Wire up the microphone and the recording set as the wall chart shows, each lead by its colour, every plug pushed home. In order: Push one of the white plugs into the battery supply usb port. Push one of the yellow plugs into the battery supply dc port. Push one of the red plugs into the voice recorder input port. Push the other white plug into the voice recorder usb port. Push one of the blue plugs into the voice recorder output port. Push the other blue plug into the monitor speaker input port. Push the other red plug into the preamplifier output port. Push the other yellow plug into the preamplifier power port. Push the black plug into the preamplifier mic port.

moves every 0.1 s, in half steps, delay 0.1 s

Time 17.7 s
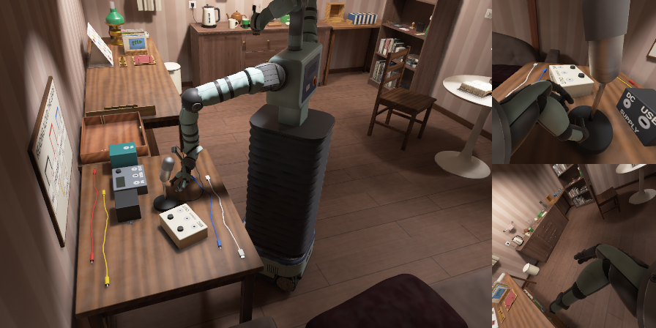C534 R506619771432528568572543554081t513490603i518589604m503590605e579565746 L429734551435561456444500583019t513482590i514439592m505464562e453640571

L475530479
L473526478502500501500
L474514480t501497500i500503500
L482506487t501495500i500505500
L491502491
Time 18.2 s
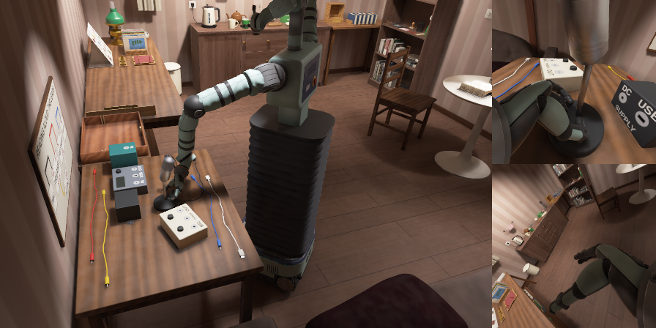C534 R505619771432528568572543554081t513490603i518589604m503590605e579565746 L422741545435561455443500582015t514480590i514441592m505464562e455648571

L496498496i501505500
Lt500498500i501505500
Li501505500
Lt500498500i500505500
Lt500497500i500505500
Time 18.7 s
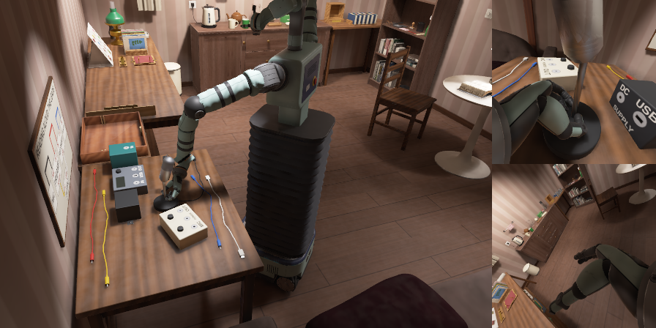C534 R506619771432528568572543554081t513490603i518589604m503590605e579565746 L421741545435561456444499583008t514476590i515448592m505464562e455648571

Lt500497500i500505500
Lt501496500i501505500
Lt500497500i500500499
Lt500497500i500500499
Lt500499500
Lt501498498i501506498
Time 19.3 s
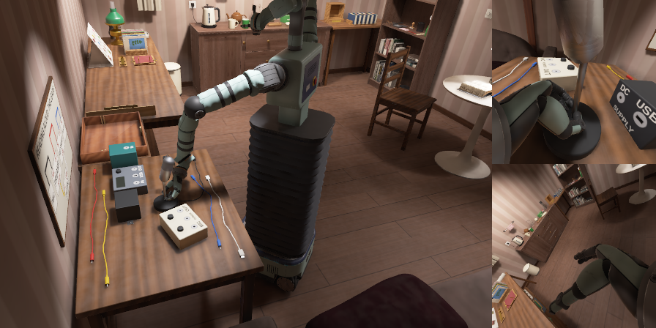C534 R506619771432528568572543554081t513490603i518589604m503590605e579565746 L421741545435561456444499583002t514472591i515451592m505464562e455648571

L505496503t501494496i502510495m500500497
L512496504t501491495i502512494
L517496506
L522496509t500490496i501511494m500500497
L528494512t500490495
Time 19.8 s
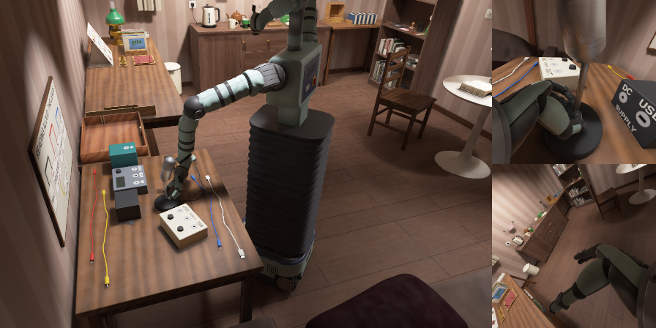C534 R505619771432528568572543554081t513490603i518589604m503590605e579565746 L423742545435561456444499583000t516471590i519454592m505464559e455648571

L530494511m500500497
L529494510m500500497
L525496508
L520496505
L516496504m500499498
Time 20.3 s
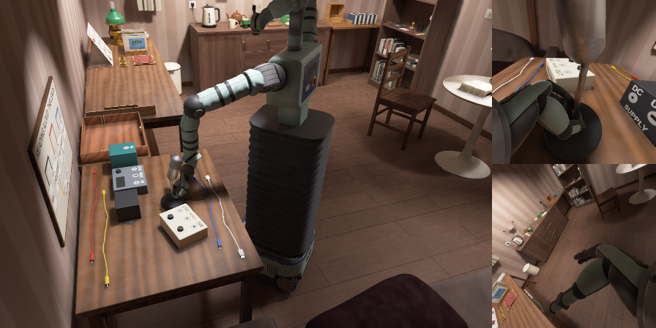C534 R505619771432528568572543554081t513490603i518589604m503590605e579565746 L429741548434561456444499583000t515471590i517454592m505463555e455647571

L510496503
hold
hold
L502496501
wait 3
Lt501494497i500507496
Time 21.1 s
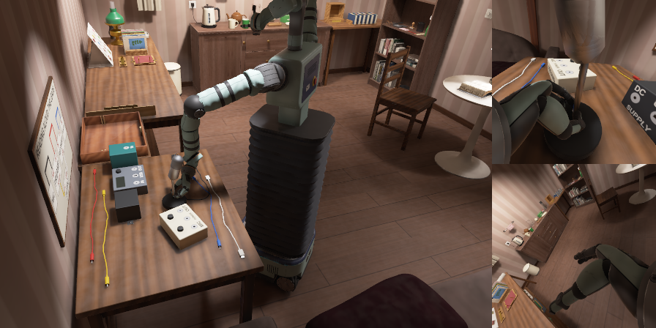C534 R506619771432528568572543554081t513490603i518589604m503590605e579565746 L430741548435561456444499583000t515471590i517454592m505462553e455647571

Lt500499499i500501499
Lt500501500i500499500
Lt500501500i501499500
Lt500502500i500498500
Lt500503500i500498500
Lt500507500i500490499m500501503
Lt499510500i498487499m500500505
